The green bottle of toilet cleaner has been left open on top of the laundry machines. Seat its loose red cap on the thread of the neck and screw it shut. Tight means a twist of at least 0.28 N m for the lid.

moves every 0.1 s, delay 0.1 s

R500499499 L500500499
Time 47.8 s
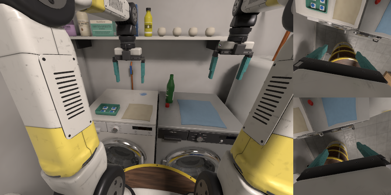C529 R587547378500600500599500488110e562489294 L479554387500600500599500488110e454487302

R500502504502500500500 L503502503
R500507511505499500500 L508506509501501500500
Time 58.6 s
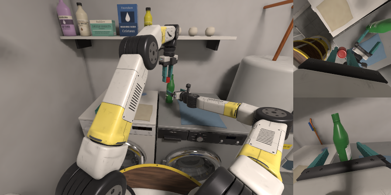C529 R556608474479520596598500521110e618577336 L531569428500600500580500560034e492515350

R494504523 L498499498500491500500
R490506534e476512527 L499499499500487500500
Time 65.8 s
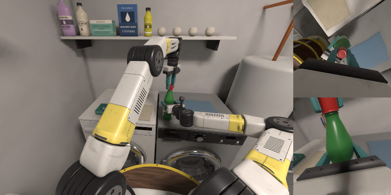C529 R537613439480520596598500521076e624583329 L538583433500600500586500552034e497522355

L500502499500554500500
L499502499500555500500
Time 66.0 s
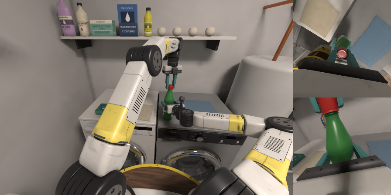C529 R537613439480520596598500521076e624583329 L539583433500600500599500513034e496522356

L500502498500555500500
L500502498500554500500
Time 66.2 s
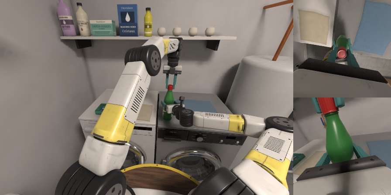C529 R537613439480520596598500521076e624583329 L539583433500600500596501472034e494523356

L500502498500554500500e492506508
L499502498500554499500
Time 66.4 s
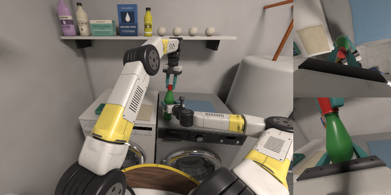C529 R537613439480520596598500521076e624583329 L539584433499600500577501436034e493523357

L498502498499554499500
L499502497500555500500
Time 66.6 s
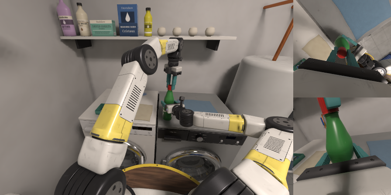C529 R537613439480520596598500521076e624583329 L539584433500600500545500411034e491523358

L499502497500555500500
L498502497500554500500
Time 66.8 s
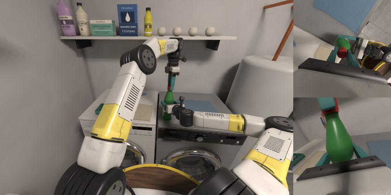C529 R537613439480520596598500521076e624583329 L539584432500600500505500400034e490524359

L498502498500551500500
L498502498499547500500
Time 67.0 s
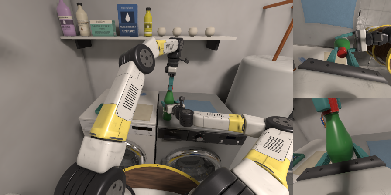C529 R537613439480520596598500521076e624583329 L539584432500600501464500407034e488524360

L498502498500541500500
L498502498500533500500
